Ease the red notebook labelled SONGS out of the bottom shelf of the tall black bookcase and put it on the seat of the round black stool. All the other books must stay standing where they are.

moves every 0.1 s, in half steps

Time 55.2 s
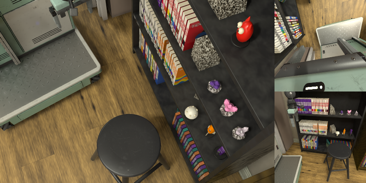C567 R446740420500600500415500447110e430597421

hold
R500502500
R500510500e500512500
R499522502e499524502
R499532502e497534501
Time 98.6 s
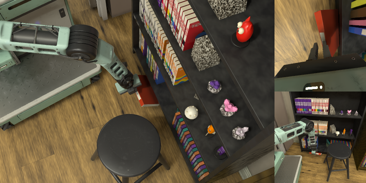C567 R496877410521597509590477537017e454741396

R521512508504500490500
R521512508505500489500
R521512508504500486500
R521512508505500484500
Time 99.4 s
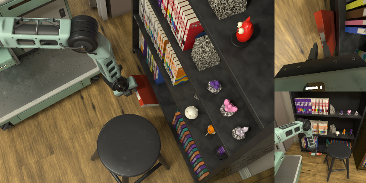C567 R496878410537592516585460535018e454742405

R519512507506500483500
R519512507506500483500
R517512506506500483500
R518512504508502484500
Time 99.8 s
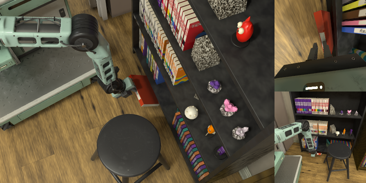C567 R496879411547586520579449533019e454745408

R518512504507502485500
R518510504505502484500
R518510504505500484500
R517512503507500485500
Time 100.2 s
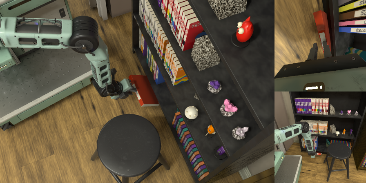C567 R496880411556579524573439530020e453749409

R517512503507500485500
R517510503507502485500
R517510503507502485500
R517508503507502485500
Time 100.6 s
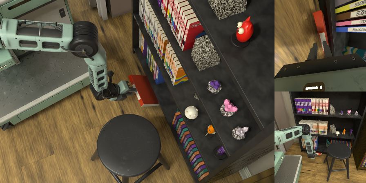C567 R496880411565571527566430527020e452754407

R517508503507500485500
R517508503506500487500
R515508502506502487500
R517506503507502485500
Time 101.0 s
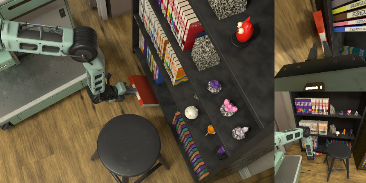C567 R496881411572563530558422524021e451759405

R517506503507502485500
R517504503506500487500
R517504503506500487500
R517504503507500485500
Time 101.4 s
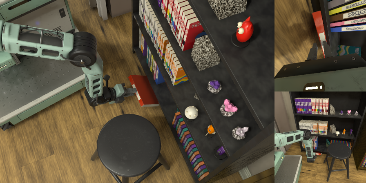C567 R497881411578553533549415520021e450764403

R515504502505500484500
R515502502505500484500
R517500503507502485500
R515500502506502487500
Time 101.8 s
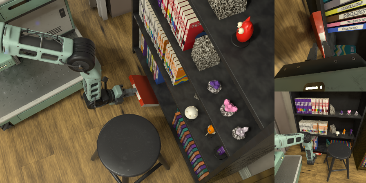C567 R498881411584542535539409516022e448771401

R517500503506500487500
R511500505506500487500
R511500505506500487500
R510500504505500489500
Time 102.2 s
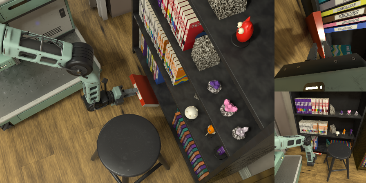C567 R499880412587532537530405512022e446776399

R510500504504500490500
R508502503503502492500
hold
R505502503501500498500
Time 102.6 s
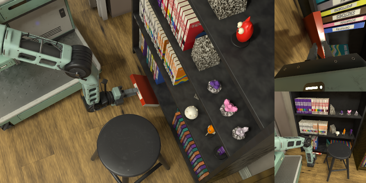C567 R500880412589526537525404510022e444779398

hold
hold
R500498500500500500500
hold
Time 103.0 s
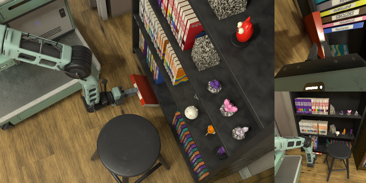C567 R500879412589525537523403509021e444780398

R500500500
hold
R500498500500500500500
hold
hold
